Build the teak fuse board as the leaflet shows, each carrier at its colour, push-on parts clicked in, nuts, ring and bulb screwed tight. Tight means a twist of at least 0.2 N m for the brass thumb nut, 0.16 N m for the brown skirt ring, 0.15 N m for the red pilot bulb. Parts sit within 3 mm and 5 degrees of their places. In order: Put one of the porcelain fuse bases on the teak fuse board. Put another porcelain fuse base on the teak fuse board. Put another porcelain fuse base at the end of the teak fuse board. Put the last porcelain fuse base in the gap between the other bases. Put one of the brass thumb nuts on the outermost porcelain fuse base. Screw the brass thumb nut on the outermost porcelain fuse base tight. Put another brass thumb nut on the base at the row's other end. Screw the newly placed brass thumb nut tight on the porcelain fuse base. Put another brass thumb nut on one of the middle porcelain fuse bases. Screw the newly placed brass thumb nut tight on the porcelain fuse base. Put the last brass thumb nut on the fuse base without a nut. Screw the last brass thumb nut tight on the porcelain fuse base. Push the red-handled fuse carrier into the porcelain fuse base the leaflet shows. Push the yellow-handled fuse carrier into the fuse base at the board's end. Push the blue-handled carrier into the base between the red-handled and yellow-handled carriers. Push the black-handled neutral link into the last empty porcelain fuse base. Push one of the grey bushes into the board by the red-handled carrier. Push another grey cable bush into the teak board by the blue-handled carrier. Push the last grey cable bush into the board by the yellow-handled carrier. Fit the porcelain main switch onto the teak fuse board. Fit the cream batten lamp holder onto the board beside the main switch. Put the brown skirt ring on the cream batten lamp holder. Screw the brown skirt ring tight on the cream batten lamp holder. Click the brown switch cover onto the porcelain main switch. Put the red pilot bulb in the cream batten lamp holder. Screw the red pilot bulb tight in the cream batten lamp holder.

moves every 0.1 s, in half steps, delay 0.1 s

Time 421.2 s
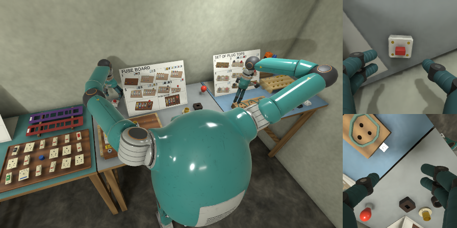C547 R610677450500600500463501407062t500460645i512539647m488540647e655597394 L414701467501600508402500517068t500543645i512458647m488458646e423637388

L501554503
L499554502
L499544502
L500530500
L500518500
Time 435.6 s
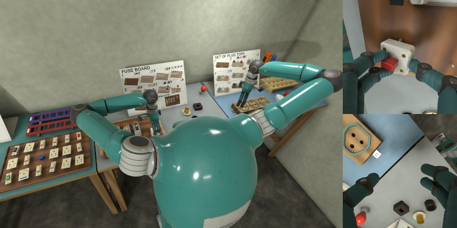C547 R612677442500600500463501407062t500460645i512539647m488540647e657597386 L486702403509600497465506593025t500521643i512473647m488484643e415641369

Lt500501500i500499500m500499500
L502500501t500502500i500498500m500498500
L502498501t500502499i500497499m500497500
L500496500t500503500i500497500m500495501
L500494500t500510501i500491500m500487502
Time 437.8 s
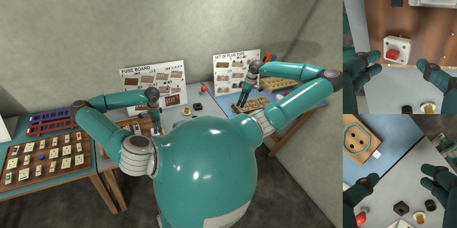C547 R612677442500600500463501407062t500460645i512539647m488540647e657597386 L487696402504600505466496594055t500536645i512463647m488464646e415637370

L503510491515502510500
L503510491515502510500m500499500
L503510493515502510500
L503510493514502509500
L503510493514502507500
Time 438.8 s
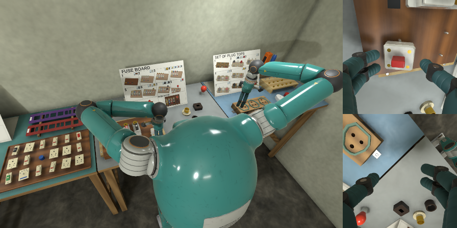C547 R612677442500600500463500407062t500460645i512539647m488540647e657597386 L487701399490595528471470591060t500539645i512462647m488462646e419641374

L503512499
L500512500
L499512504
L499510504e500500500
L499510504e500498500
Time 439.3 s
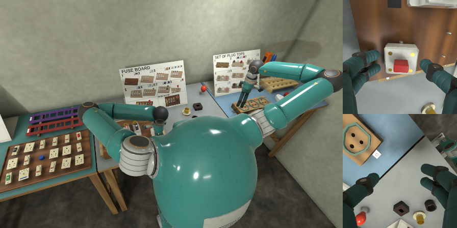C547 R612677442500600500463500407062t500460645i512539647m488540647e657597386 L487704399489595531472468590060t500539645i512462647m488462646e420643374

L499510504
L499508502
hold
hold
Lt500495500i500505500m500505500
L499504502
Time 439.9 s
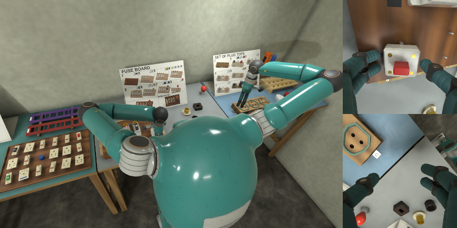C547 R612677442500600500463500407062t500460645i512539647m488540647e657597386 L487705399489595530472468590058t500539645i512463646m488463646e420643374

Lt500495500
Lt500495500i500505500m500504500
L500502500t500495500m500504500
Lt500501500i500504500
Lt500498500i500501500m500501500
Lt500483496i500511498m500511498
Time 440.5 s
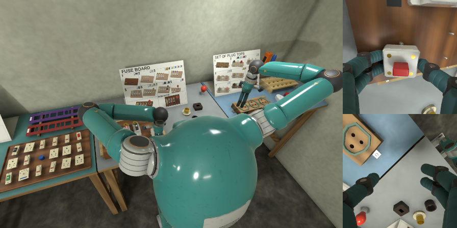C547 R612677442500600500463500407062t500460645i512539647m488540647e657597386 L487706400489595531472468590048t500534645i512469646m488469646e420644374

Lt500470490i500521495m500520495
Lt500464485i500527491m500526492
Lt500466486
Lt500465486i500528491m500528492
Lt500466486m500528491
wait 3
L500498500496500499500
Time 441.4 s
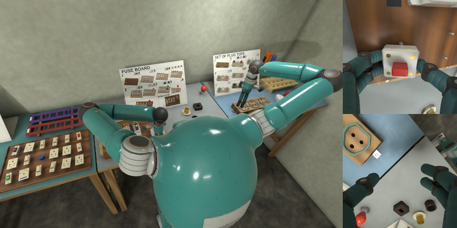C547 R612677442500600500463500407062t500460645i512539647m488540647e657597386 L487706400489595531472468590043t500531645i512470646m488470646e420644374

L499494502491500497500
L496488505483498494500
L493486506477496494500
L491488507474496490500
L489490507472496490500
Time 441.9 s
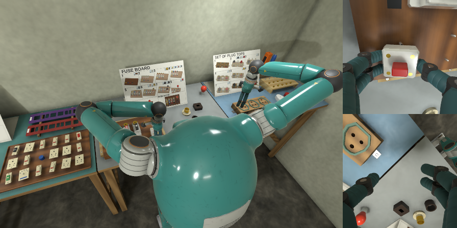C547 R612677442500600500463501407062t500460645i512539647m488540647e657597386 L487704400492598519470479593043t500531645i512470646m488470646e418641373

L489494507476494491500
L493496506483496494500
L495498502491498497500
hold
hold
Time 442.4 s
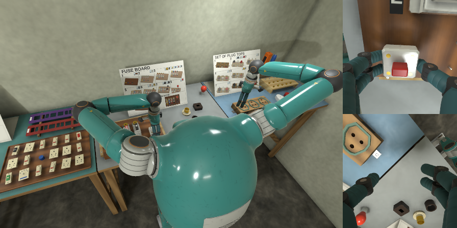C547 R612677442500600500463500407062t500460645i512539647m488540647e657597386 L484702401499600500465499594043t500531645i512470646m488470646e416640371

L500500500500500500500
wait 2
L500502500
L502506501
L502510501
L500512500
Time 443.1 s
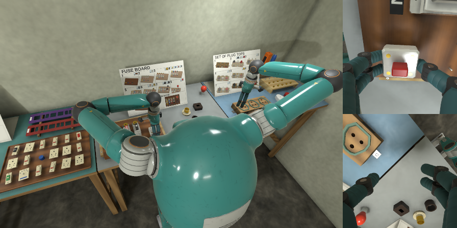C547 R612677442500600500463501407062t500460645i512539647m488540647e657597386 L485703401499600500465500594043t500531645i512470646m488470646e417640371

L500510500
L500510500
L500510500
L500510500
L500510500
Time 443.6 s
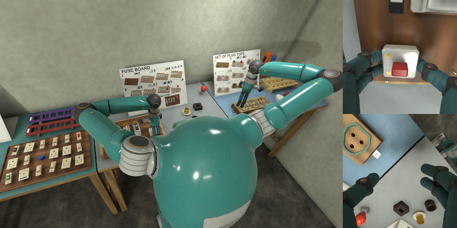C547 R612677442500600500463500407062t500460645i512539647m488540647e657597386 L485706401499600500465500594043t500531645i512470646m488470646e417642371

L500512500
L500512500
L500514500
L500518500
L500522500
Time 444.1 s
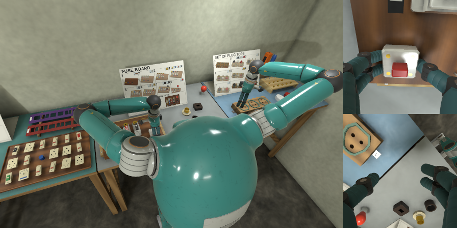C547 R612677442500600500463501407062t500460645i512539647m488540647e658598386 L485708401499600501465499594043t500530645i512470646m488470646e417643371

L500526500
L500500500
hold
hold
hold
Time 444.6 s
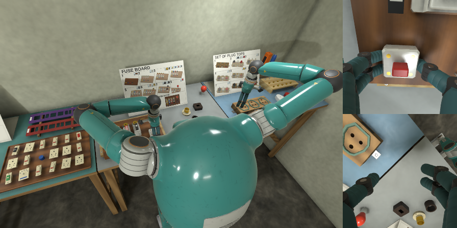C547 R612677442500600500463500407062t500460645i512539647m488540647e657597386 L484708401500600500465500594043t500531645i512470646m488470646e417643371

hold
hold
R482506504500496500500t500505500i500495500m500495500 Lt500476493i500518496m500518496
R459512506500490500500 L500500500t500494499i500505500m500504500
R434518510500484500500t500505500i500495500m500495500 Lt500501500i500499500m500499500
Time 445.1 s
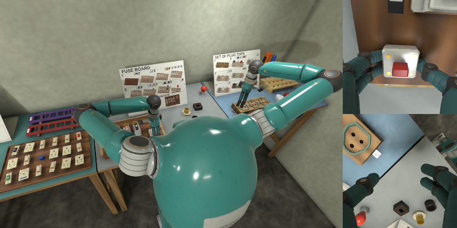C547 R609678442500600500465501406058t500462645i512537647m488538647e658603390 L484708401500600500465500594044t500531645i512470646m488470646e417643371

R412524512498478499500t500501500i500499500m500499500 L502498501t500502500i500498500m500498500
R389528516498472499500t500507499i500494499m500494499e468646608 L502484501t500503500i500497500m500497500
R373530519500468500500t500502500i500497500m500497500 L498464499t500504500i500495500m500495500
R369532520500468500500t500507499i500494499m500494499 L485442494500494500500t500507500i500493500m500494500
R370534518500468500500t500499501i500501500m500499500 L471430485500488500500t500505500m500495500
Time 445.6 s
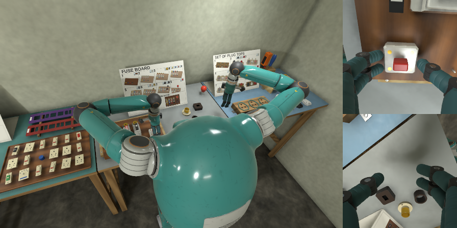C547 R583684447500600500488500401047t500468645i512531646m488532647e647636417 L484702401499600500465499594053t500536645i512466646m488466646e416639370

R368534517500468500500i500501500m500501500 L444428473500480500500
R370534518500468500500e389532570 L414438462498476499500
R377536516500468500500m500501500e394516556 L398454453498472499500m500499500
R388532514502470501500 L394464452500472500500
R409532511501476503500 L392472451500472500500
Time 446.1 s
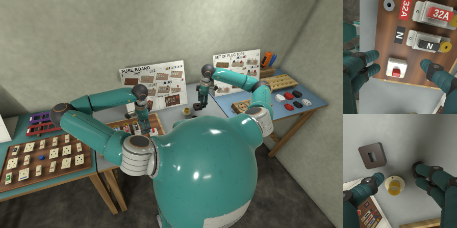C547 R552692451501600500515500401047t500467646i512532646m488532646e623645432 L467687394500600500449500586061t500540645i512461646m488462646e404628354

R434528510501482503500 L392474451500472500500
R461524507 L393476449498472499500
R480518503500496500500 L391478449498474499500
R493508502500498500500 L390478451500474500500
L390478453499472502500
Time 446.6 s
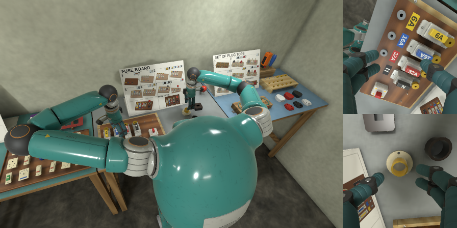C547 R536699453500600500529500404047t500467646i512532646m488532646e608650436 L438680380500600500428500570061t500540645i512461646m488462646e398616317

R500500500 L398480453499474502500
L403486456500476500500
L420492464500480500500
L438498473499484502500
L461504483499490502500
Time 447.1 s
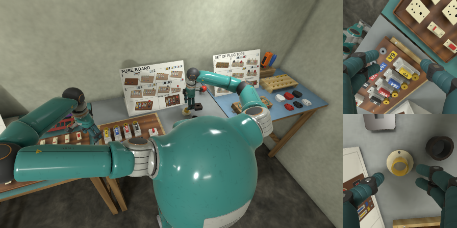C547 R535699453500600500529500404047t500467646i512532646m488532646e608650436 L410675368500600501414500550061t500540645i512461646m488462646e406603293

L478508492
L491506497500498500500
hold
hold
R499508502
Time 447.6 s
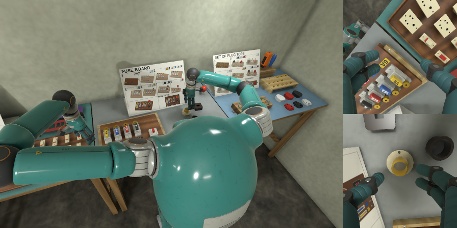C547 R535699453500600500529500404047t500467646i512532646m488532646e608650436 L406677366500600500412500547061t500540645i512461646m488462646e406602292

R499518502
R497530501
R499538502
R500538500502498501500
R500530500
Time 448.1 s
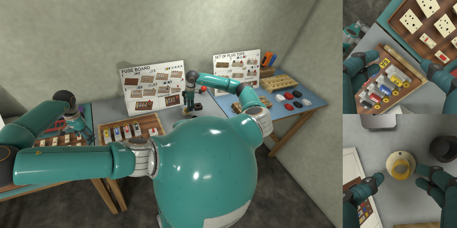C547 R535705453500600500529500404047t500467646i512532646m488532646e607652436 L406677366500600500412500547061t500540645i512461646m488462646e406602292

R500520500500500500500
R500514500
hold
R500502500
hold
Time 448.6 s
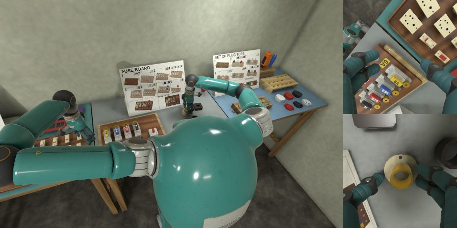C547 R535710453500600500530500405047t500467646i512532646m488532646e608655435 L406677366500600500412500547061t500540645i512461646m488462646e406602292

hold
Rt500506500i500495500m500495500
R500502500
hold
Rt500506500i500496500m500495500
Rt500506500i500496500m500495500
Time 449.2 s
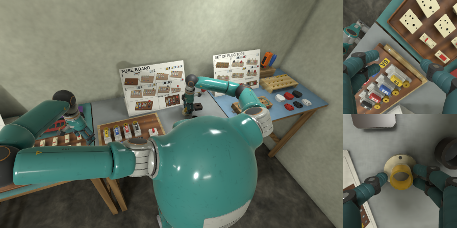C547 R535710453500600500530500405037t500473646i512527646m488527646e608655435 L406677366500600500412500547061t500540645i512461646m488462646e406602292

Rt500506499i500496500
Rt500506499i500496500m500495500
Rt500505500i500496500m500495500
Rt500501500i500501500m500500501
Rt500507497i500495498m500495498
R500498500t500516493i500488496m500488495
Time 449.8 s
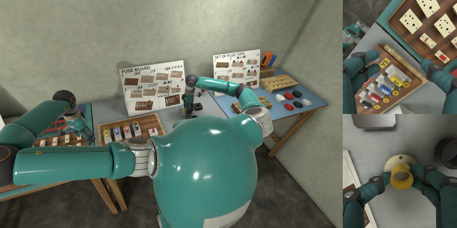C547 R535710453500600500530500405027t500479646i512524647m488523647e608655435 L406677366500600500412500547061t500540645i512461646m488462646e406602292

R498484499t500521491i500483495m500483494
R493466497
R471458485t500517493i500486496m500486496
R442458472500498500500t500513495i500489497m500490497
R415464460
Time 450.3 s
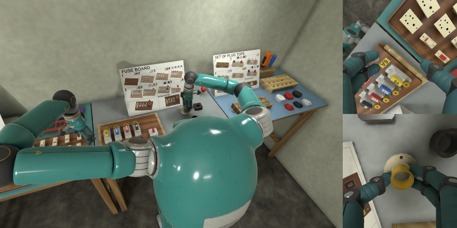C547 R529703450500600500530500405023t500481645i512522646m488521646e602652437 L406677366500600500412499547061t500540645i512461646m488462646e406602292

R399474452500498500500
R392482447500498500500
R390484446500498500500e395476501
R392486447500498500500e397470496
R391490449t500514494i500488496m500489496
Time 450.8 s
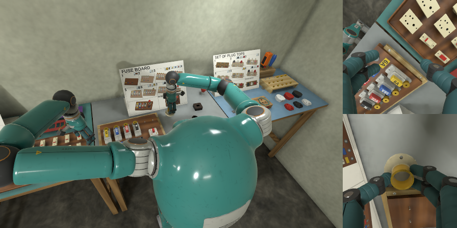C547 R503697438500600500532500405024t500481645i512522646m488521646e581650438 L406677366500600500412500547061t500540645i512461646m488462646e406602293

R397494449499496502500t500513495m500489497
R404494454
R422498463t500515494i500487496m500488496
R440504471502498501500t500513495i500489497m500489497
R462508482t500514494i500488496m500488496
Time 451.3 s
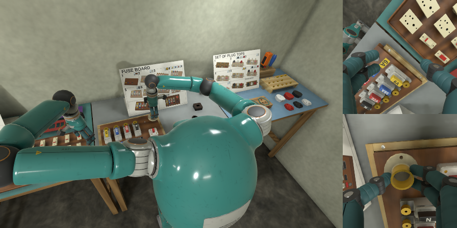C547 R479696426500600500534500406024t500481645i512522646m488521646e555646432 L406677366500600500412500547061t500540645i512461646m488462646e406602292

R480508490
R493506497
R496504499t500514495
hold
hold
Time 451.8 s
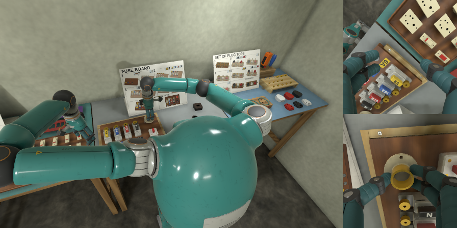C547 R475698424500600500535500406024t500481645i512522646m488521646e549646429 L406677366500600500412500547061t500540645i512461646m488462646e406602292

hold
R500502500498498499500
R499506502495494496500
R497508501493494495500
R497510501
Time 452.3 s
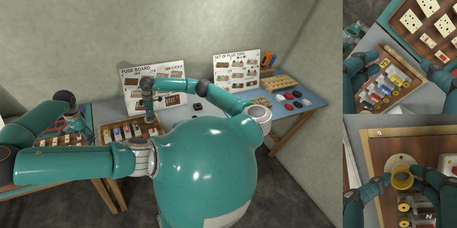C547 R475699424502600497537497407024t500480645i512522646m488521646e548646428 L406677366500600500412500547061t500540645i512461646m488462646e406602292

R500510500
R502510501
R500508500
R499510502
R500512500
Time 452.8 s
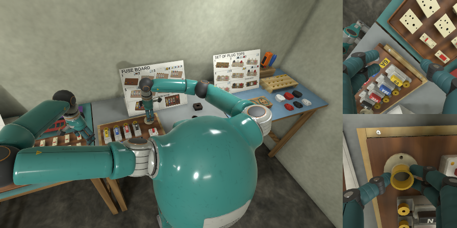C547 R474701424502600497538496407024t500480645i512522646m488521646e548647428 L406677366500600500412500547061t500540645i512461646m488462646e406602292

R502514501t500516494i500488496
R502516501t500518493i500486496m500486496
R504518501t500520492i500485495m500485495
R504520501
R504522501t500519492
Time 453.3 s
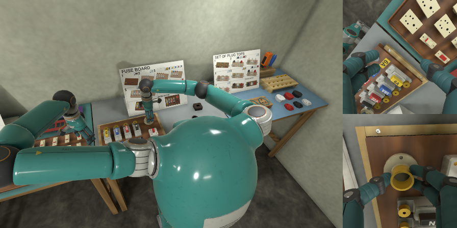C547 R474703424502600497538497407023t500481645i512522645m488521646e548648428 L406677366500600500412500547061t500540645i512461646m488462646e406602293

R504526500
R504528500
R502522501
hold
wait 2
Rt500510496i500492498m500493498
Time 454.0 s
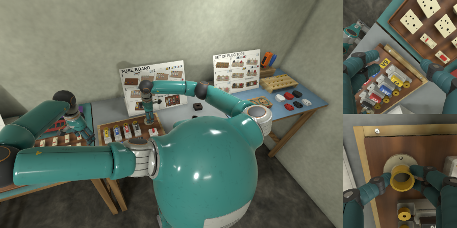C547 R474704424502600497538497408023t500481644i512522645m488520645e548648428 L406677366500600500412500547061t500540645i512461646m488462646e406602293

Rt500499500i500499500m500499500
R502516501t500499500i500501500m500501500
R502510501t500498500i500502500m500503500
R502494501t500496500i500503500m500504500
R506476500501498498500t500498501i500501500m500501500
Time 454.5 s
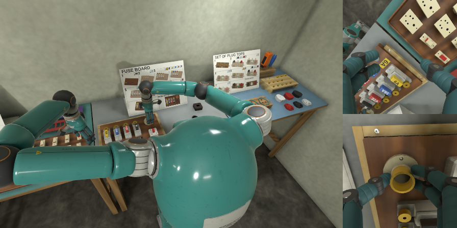C547 R474705424502600497538497407027t500479644i512524645m488523646e548649428 L406677366500600500412500547061t500540645i512461646m488462646e406602293

R525458503500484500500t500488501i500509501m500509501
R548452507500466500500t500484501i500513501m500513501
R578466514500446500500i500511501
R603484517500430500500m500508500
R613498518498424499500i500503500
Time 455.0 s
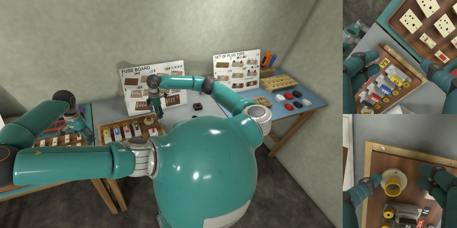C547 R490696427502600499569498428057t500462645i512536646m488536647e563644436 L406676366500600500412499547061t500540645i512461646m488462646e406602292

R617502518498422499500
R617506518498420499500e617504518
R617508518498420499500e619504508
R615510519498420499500
R613508518497422501500
